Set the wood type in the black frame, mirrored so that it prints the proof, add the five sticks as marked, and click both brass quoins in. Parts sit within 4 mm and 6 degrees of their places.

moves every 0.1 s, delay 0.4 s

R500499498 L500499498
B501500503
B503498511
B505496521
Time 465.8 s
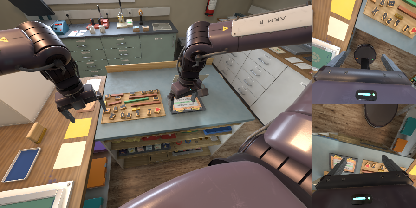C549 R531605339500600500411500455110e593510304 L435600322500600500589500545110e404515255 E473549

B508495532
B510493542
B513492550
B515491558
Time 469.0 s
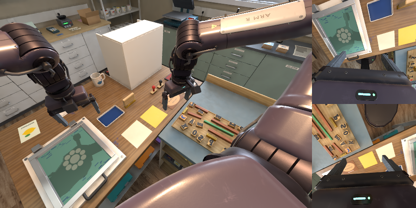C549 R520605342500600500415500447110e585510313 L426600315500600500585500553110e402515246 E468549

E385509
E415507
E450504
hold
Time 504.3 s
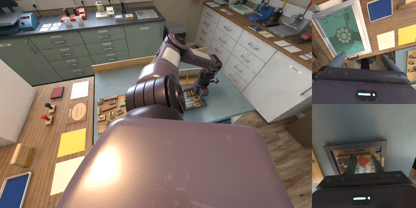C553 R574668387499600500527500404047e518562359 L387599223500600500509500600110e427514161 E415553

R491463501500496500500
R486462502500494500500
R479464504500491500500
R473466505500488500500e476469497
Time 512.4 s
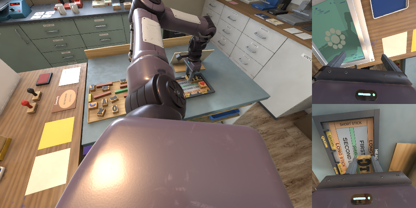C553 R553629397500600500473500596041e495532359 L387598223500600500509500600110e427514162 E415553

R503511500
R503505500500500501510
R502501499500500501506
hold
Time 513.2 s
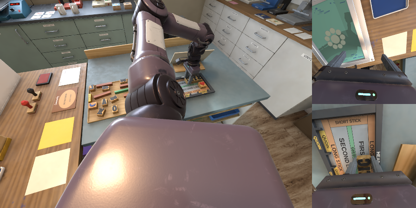C553 R553636397499600500473500596041e498535360 L387598223500600500509500600110e427514162 E415553

R501493499
R500486499
R493478498
R482473497500501500504
R465481497500503500500
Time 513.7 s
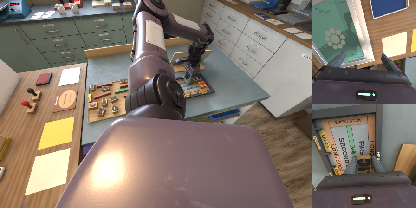C553 R553636397499600500473500596047e498535360 L387598223500600500509500600110e427514161 E415553

R448493496500504500500
R440498495500504500500
R439499494500505500500
R440499494500505500500e471476477
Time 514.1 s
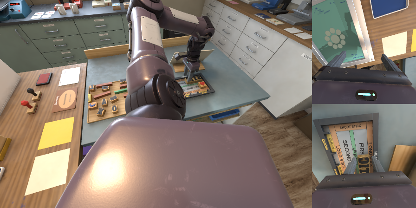C553 R549627396499600500473500596047e492530358 L387598223500600500509500600110e427514161 E415553

R441499493500504500500
R441498492500504500500
R442499491500505500500e481483477
R446499491500504501500e490482480
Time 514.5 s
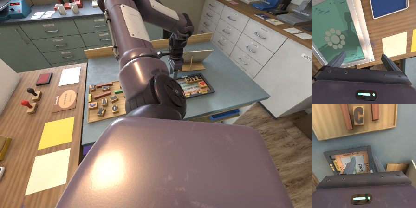C553 R525625395500600500480500598051e477519350 L387599223500600500509500600110e427514162 E415553

R453499491500504501500e504477484
R454499489500504500500e527468489
R448498487500504500500e536469493
R444497482500504500500e527481497
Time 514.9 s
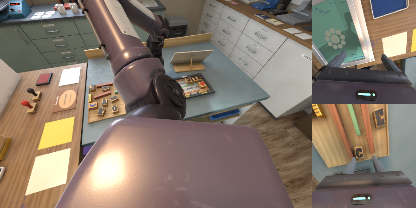C553 R498626392500600500487500599051e466511340 L387599223500600500509500600110e427514162 E415553

R444498479500505500500e519491501
R446499474500505500500e518498506
R450500469500505500500e517503510
R456499462501505500500e517507513
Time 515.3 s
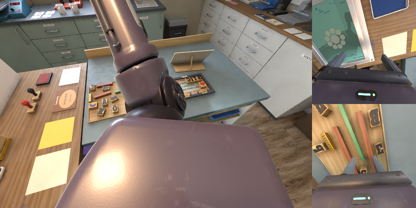C553 R475626387499600500493500600051e475498334 L387598223500600500509500600110e428514162 E415553

R464498453501505500500e517510516
R472498447500504500500e516515519
R478499444500503500500e510518519
R482500444500503500500e497514511
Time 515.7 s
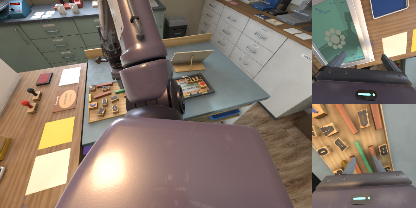C553 R451625377499600500500500600051e484496336 L387599223500600500509500600110e428514162 E415553

R484503446500504500500
R488506456
R494509476500501500500
R499508492
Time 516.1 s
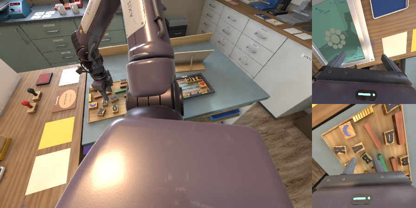C553 R437625354499600500506500600051e491501343 L387599223500600500509500600110e428514162 E415553

hold
hold
hold
R501499499
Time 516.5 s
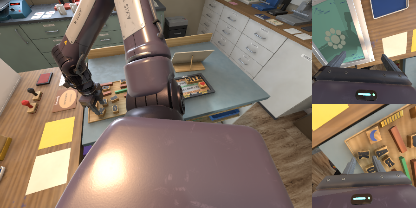C553 R432628337500600501510499599051e486504344 L387599223500600500509500600110e428514162 E415553

hold
hold
R500499500
hold
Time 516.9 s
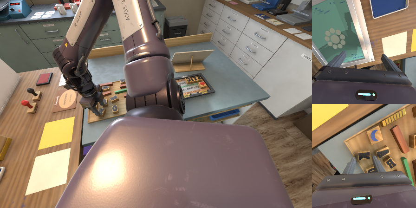C553 R431629337499600500510500599051e485505344 L387598223500600500509500600110e428513162 E415553

hold
hold
R501501499
R501505500500501500500
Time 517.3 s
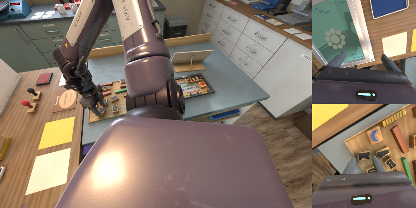C553 R431629337499600500510500599051e485505344 L387599223500600500509500600110e428514162 E415553

R500510500
R500513500
R501512499
R501509499500500500484
R502504499
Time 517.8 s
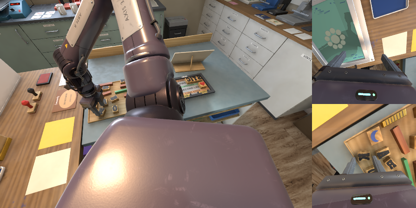C553 R431630337499600500511500599051e484506345 L387599223500600500509500600110e428514162 E415553

hold
R501499499
hold
hold
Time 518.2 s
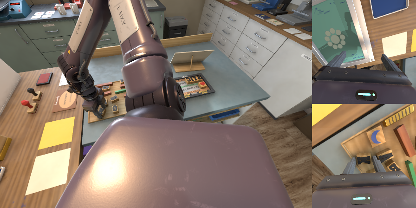C553 R431636337500600500511500599051e481509346 L387599223500600500509500600110e428514162 E415553

R501498499
R501493499500500500493
R501486499500500500504
R502476500
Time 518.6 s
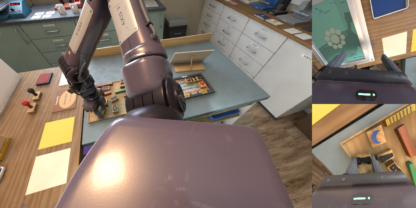C553 R431636337500600500511500599041e481509346 L387599223500600500509500600110e428514162 E415553

R505470505500503500500
R511476522500512500500
R520487541500521500500e524497503
R525495550500526500500
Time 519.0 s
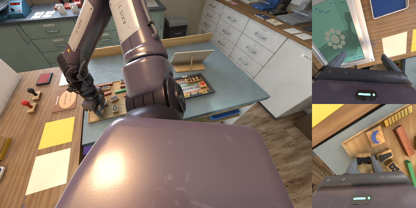C553 R431633337500600500511500599041e482507345 L387599223500600500509500600110e428514162 E415553

R529498551500528500500
R532499549500530499500
R535499547501532499500 L501499498
R539499543501533500500
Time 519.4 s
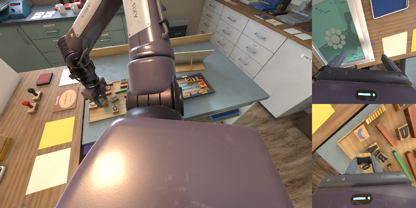C553 R435624347499600500528500596041e493503346 L387599223500600500509500600110e428514162 E415553

R543499540501533500500
R546499536500534500500
R549499533500536499500
R553499527500536499500
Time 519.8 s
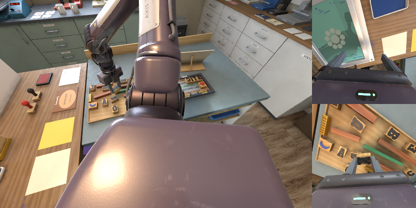C553 R449624369500600499568501573041e504505347 L387599223500600500509500600110e428514161 E415553

R555499521501536500500
R557499515501535500500
R559499510500535499500
R559499505500534500500
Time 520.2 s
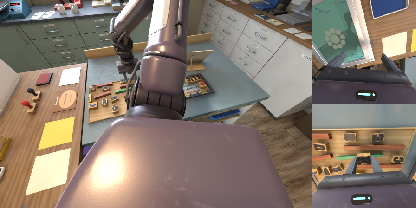C553 R469624386499600499596501528041e515506346 L387599223500600500509500600110e427514162 E415553

R559499502500534500500
R560499500500533500500
R560499500500533499500
R559499500500533499500
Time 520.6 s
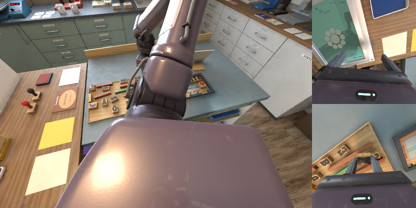C553 R493624393500600500597500474041e526505342 L387599223500600500509500600110e427514162 E415553

R558500500500532500500
R555503500500530500500
R548507500500526500500
R529509499500516500500
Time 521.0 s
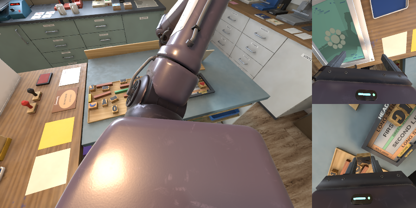C553 R519624394500600500571500430041e537505336 L387599223500600500509500600110e427514162 E415553

R510509499
R501505499500501499500
hold
hold
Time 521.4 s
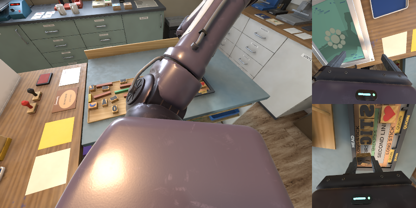C553 R543626395499600500532500405041e546509333 L387599223500600500509500600110e427514162 E415553

hold
hold
hold
R500504499
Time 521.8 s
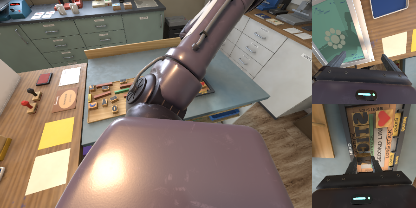C553 R545629395500600500527500404041e547511333 L387599223500600500509500600110e427514162 E415553

R499508499
R500513499
R501516499
R502512499
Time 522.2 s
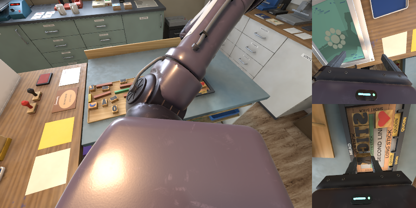C553 R545629395500600500527500404041e547511333 L387599223500600500509500600110e427514162 E415553

R504505499500500500510
R503500499500500500506
hold
hold
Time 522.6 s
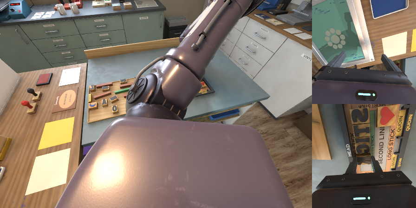C553 R545634395500600500527500404041e547514335 L387599223500600500509500600110e427514162 E415553

hold
R500494499
R500487499500499500500
R496478499500497500500
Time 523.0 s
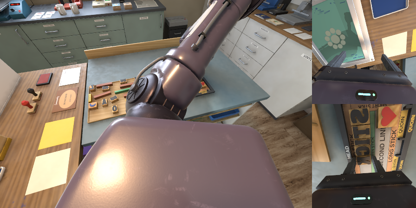C553 R546636395500600500527500404051e547515336 L387599223500600500509500600110e427514162 E415553

R489473500500492500505
R472480502500481500500
R454492503500470501500
R446499504500465501500
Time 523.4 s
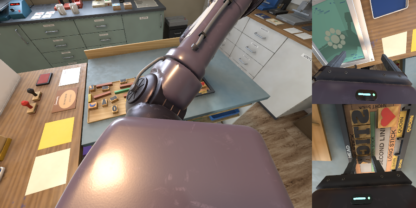C553 R546633395500600500528500404047e547513335 L387599223500600500509500600110e427514162 E415553

R446500505500464500500
R446500504500465500500
R446499504501465500500
R446498504501465501500
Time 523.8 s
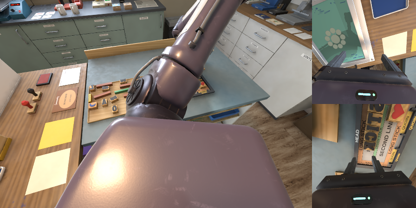C553 R533625396500600500553500415047e541507335 L387599223500600500509500600110e427514162 E415553

R446499503500464501500
R447499504500464500500
R447499505500465500500
R449502504500467501500
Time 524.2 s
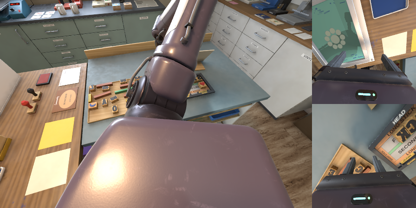C553 R509626398500600500589500455052e529506341 L387599223500600500509500600110e427514162 E415553

R456505503500471501500
R474507501501483501500
R492507499501494501500
R500504499
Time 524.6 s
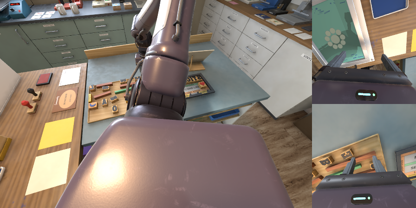C553 R485626401500600500600500509052e516507347 L387599223500600500509500600110e427514162 E415553

R502501499500500500500
hold
hold
R501501499
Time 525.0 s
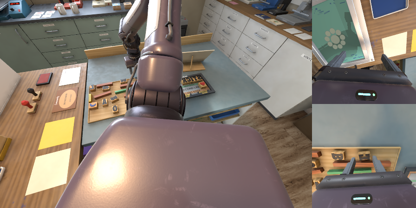C553 R472629402500600500593500537052e509511351 L387599223500600500509500600110e428514161 E415553

R501504499
R502509500
R501512500
R501512499
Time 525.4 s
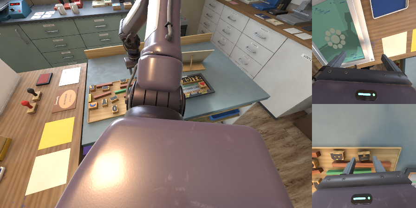C553 R472629402500600500593500537052e509511351 L387599223500600500509500600110e427514161 E415553

R501509498500500500483
R501505498
hold
hold
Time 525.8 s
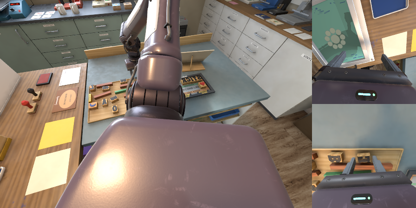C553 R472633402500600500593500536052e508514353 L387599223500600500509500600110e427514162 E415553

hold
hold
R501498499
R501493499501500500494
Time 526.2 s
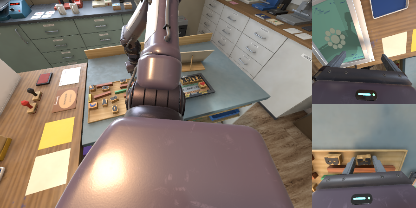C553 R472636402500600500593500536052e508516353 L387599223500600500509500600110e427514161 E415553

R501485499
R504474499500498500500
R510469498499494500500
R530476498500482500500
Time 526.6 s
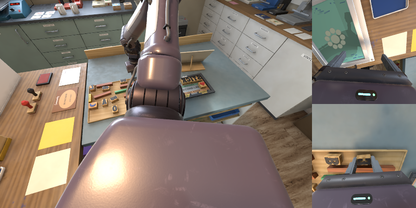C553 R472636402500600500593500536041e508516353 L387599223500600500509500600110e427514161 E415553

R551489497500469501500
R562496496500463501500
R564499496500462500500
R563499495500461500500
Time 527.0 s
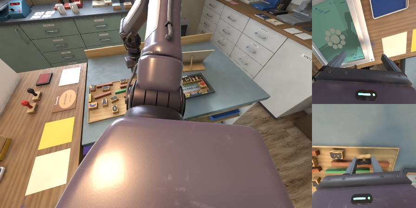C553 R474627402500600500592500540041e509509350 L387599223500600500509500600110e428514161 E415553

R563499494500461500500
R563499491500461500500
R561500489500461500500
R557503485501463500500
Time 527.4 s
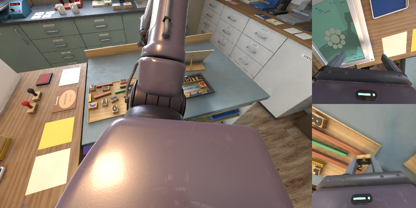C553 R498624401500600500559500581041e513501343 L387598223500600500509500600110e427514162 E415553

R549506483501468500500
R530509488500481499500
R511510495500493499500
R502506499
